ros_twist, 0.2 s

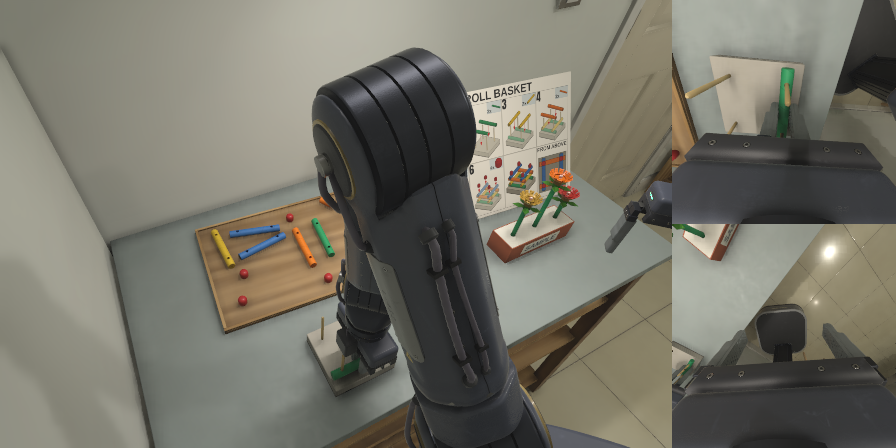R 442 -58 1049, 0 0 -100, 0 -100 0, 110. L 217 350 864, 0 0 -100, -72 -69 0, 15. Base. Camera -128 320 1557, 67 17 -72, 28 -96 4

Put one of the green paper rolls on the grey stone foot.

right_twist: {linear: {x: -0.002, y: 0.000, z: 0.001}, angular: {x: 0.00, y: 0.00, z: 0.00}}
right_gripper: {position: 0.110}
left_twist: {linear: {x: 0.000, y: 0.000, z: -0.021}, angular: {x: 0.00, y: 0.00, z: 0.00}}
left_gripper: {position: 0.011}
cmd_vel: {linear: {x: 0.000, y: 0.000}, angular: {z: 0.00}}
